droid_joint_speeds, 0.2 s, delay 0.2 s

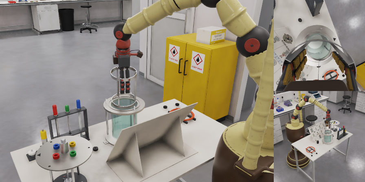R joints -29 28 5 88 -9 55 -33, 631 290 308, 13 -8 -99, 91 -40 15, 85. Torso joints 248. Base. Camera -375 920 810, 74 -53 -41, -58 -82 1

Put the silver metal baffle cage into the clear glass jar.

[-0.03, -0.04, 0.02, 0.05, -0.01, -0.03, 0.04, 0.33, 0.000, 0.000, 0.000, 0.00]
